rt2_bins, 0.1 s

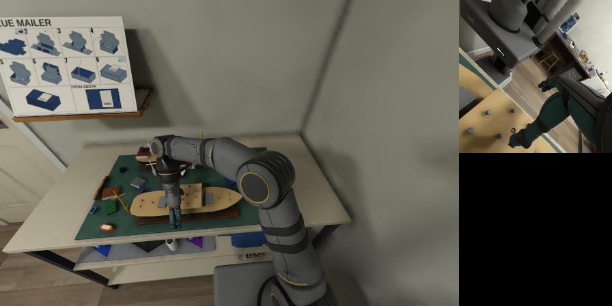R 325 291 116, 9 1 -100, -100 -1 -9, 81, tips 15 -16 100, 17 98 99, 3 98 100. Base. Head -5 44. Camera 22 153 645, 72 -6 -69, -8 -100 0

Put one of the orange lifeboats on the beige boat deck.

0 128 128 128 128 128 128 0 128 128 128 128 128 128 128 128 128 128 128 128 128 128
